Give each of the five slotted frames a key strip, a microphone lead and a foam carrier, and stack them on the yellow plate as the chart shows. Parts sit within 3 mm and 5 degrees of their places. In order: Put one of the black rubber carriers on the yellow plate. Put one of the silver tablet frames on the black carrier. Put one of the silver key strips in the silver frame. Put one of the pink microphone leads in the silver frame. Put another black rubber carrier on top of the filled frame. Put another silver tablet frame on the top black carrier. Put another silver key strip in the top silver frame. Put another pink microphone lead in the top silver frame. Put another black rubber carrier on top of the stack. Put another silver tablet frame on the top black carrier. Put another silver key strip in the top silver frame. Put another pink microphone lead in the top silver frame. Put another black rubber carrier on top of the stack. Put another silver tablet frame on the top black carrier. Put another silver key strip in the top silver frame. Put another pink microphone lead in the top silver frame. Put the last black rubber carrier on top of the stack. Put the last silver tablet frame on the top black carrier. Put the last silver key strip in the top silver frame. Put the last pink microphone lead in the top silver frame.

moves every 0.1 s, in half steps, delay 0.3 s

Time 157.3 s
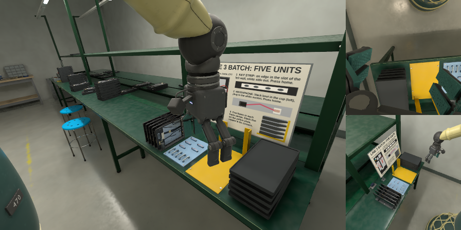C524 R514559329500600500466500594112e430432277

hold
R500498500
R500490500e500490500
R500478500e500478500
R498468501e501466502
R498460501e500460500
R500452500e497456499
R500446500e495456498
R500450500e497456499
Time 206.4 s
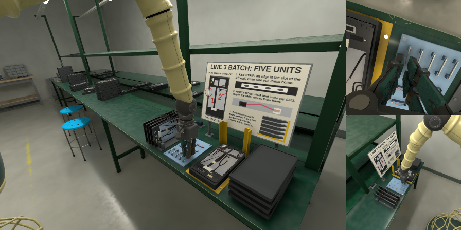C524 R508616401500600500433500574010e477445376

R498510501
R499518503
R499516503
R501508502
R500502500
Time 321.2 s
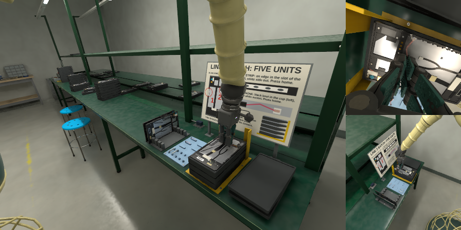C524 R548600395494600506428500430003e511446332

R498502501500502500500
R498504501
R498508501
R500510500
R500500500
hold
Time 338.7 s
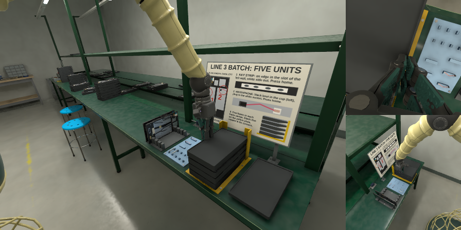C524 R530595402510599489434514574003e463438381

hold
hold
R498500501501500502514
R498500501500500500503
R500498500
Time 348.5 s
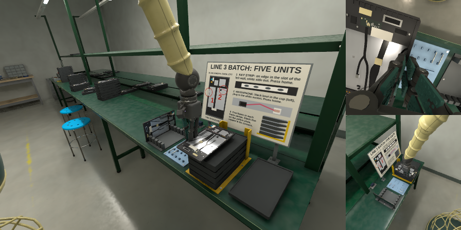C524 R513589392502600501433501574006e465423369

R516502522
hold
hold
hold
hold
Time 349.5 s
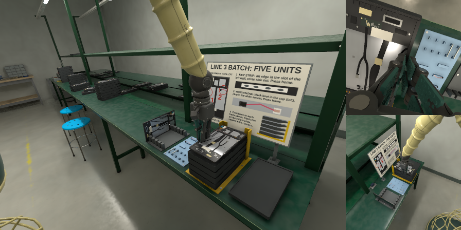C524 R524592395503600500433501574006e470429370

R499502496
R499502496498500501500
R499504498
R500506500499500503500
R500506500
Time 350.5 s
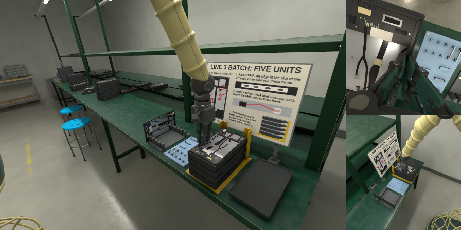C524 R524595394501600499433501574006e472431370

hold
hold
hold
hold
hold
R500498500
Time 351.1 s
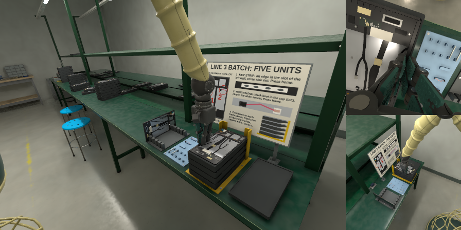C524 R524595394500600499433501574006e473431370

R500498500500500500514
R500498500500500500504
hold
R500492500
R500486500
R498488501
hold
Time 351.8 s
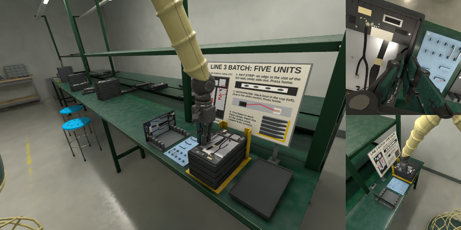C524 R524595394500600499433501574010e473431370

hold
hold
R483498512
R463498528
R443498543
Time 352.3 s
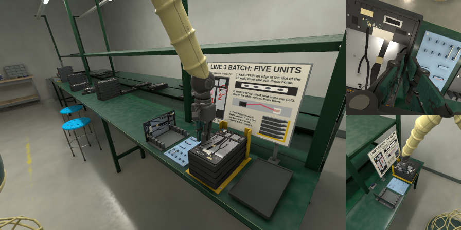C524 R524593394500600499433501574010e472430370

R429502552
R426516554
R431532550
R438552545501500502500
R446566538
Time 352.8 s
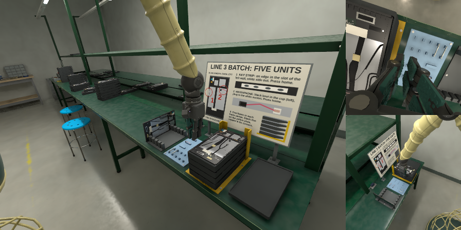C524 R514593403500600499433501574010e464429375

R457572530
R468572524502500499500
R481560513
R493544505
R498522501
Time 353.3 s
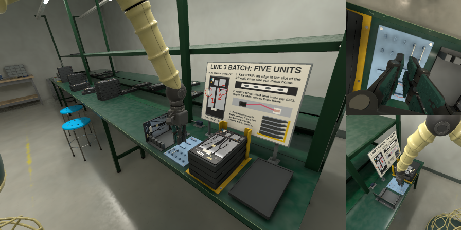C524 R498607414500600499433501574010e457440386

hold
hold
hold
hold
hold
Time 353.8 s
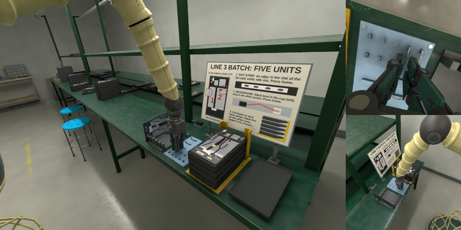C524 R496617416500600500433500574010e459449389

hold
R502498499
hold
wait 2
R497506499
R497510499
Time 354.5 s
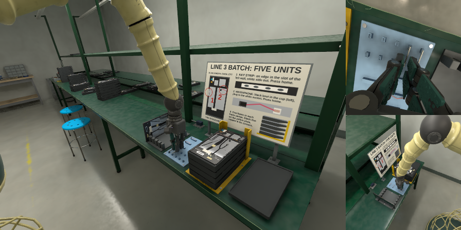C524 R496617416500600500433500574010e459448389

R498512501
R500508500
hold
hold
hold
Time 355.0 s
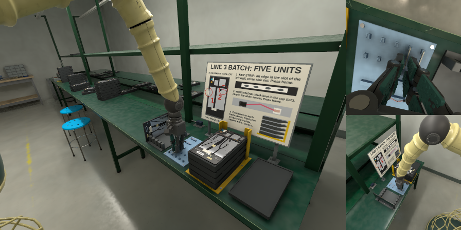C524 R496619416500600500433500574010e460450389

R498500501500500500490
hold
hold
hold
hold
hold
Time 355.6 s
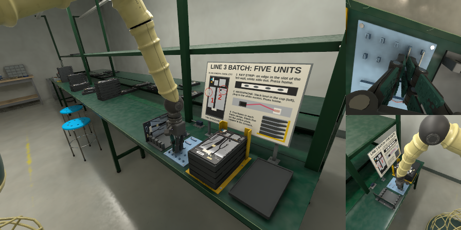C524 R496619416500600500433500574002e460450389

R500500500
hold
hold
hold
R500500500
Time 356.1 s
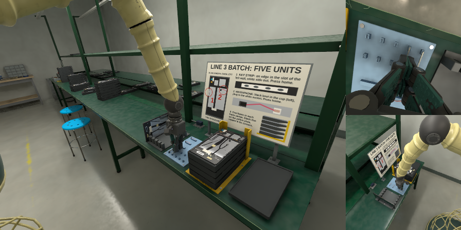C524 R495619416500600500433500574000e460450389

hold
hold
hold
R500500500500500500514
R500500500500500500504
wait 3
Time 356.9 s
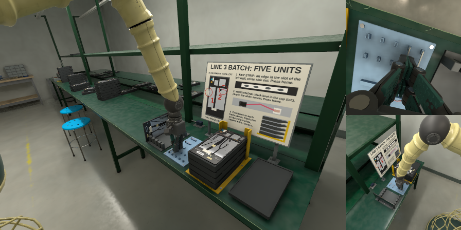C524 R496619416500600500433500574006e460449389

hold
hold
hold
hold
R500502500
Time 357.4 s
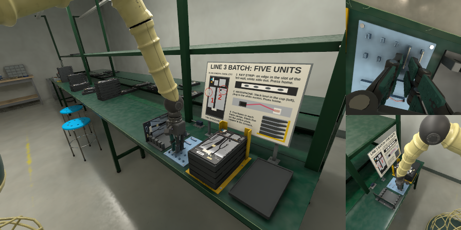C524 R496619416500600500433500574010e460450389

R500506500
hold
hold
hold
R498500501500500500490
R500500500
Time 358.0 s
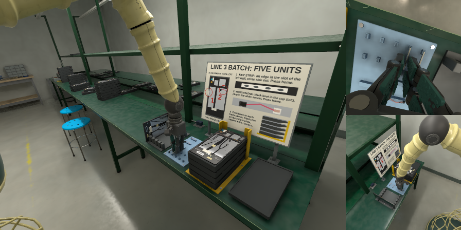C524 R496620416500600500433500574010e460450389

hold
hold
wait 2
R508478497
R521454495
R545436488
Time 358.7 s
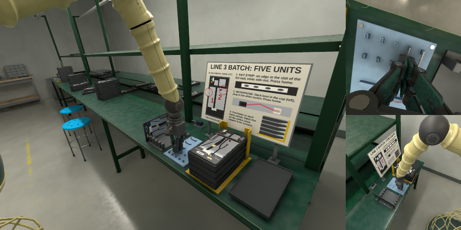C524 R496620416500600500433500574001e460450389

R564432484
R574432482
R576432482
R579430483
R578434481
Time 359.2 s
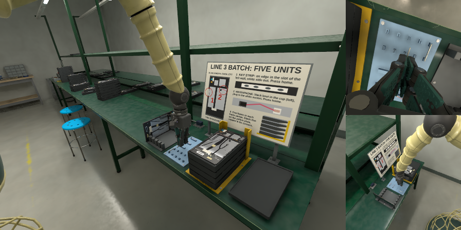C524 R504608414500600500433500574001e462442384

R584456479
R586482480
R569504486e536522487
R545514490e524522496
R519510493e513514500
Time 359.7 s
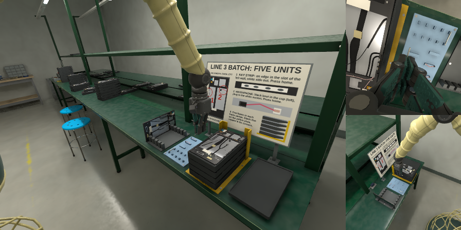C524 R526591408500600500433500574001e469433374

R504500499e503502501
Re498500501
hold
R500502500
R500502500
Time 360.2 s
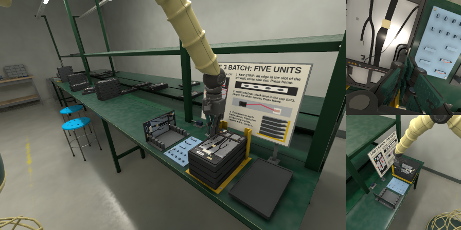C524 R537593406500600500433500574001e475437372

R500504500
R498506501
R498510501
R500510500
R500510500
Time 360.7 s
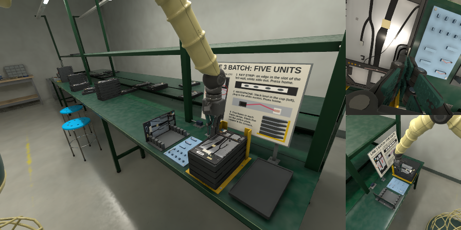C524 R537593406500600500433500574001e475438372

R500500500
hold
R500500500
hold
hold
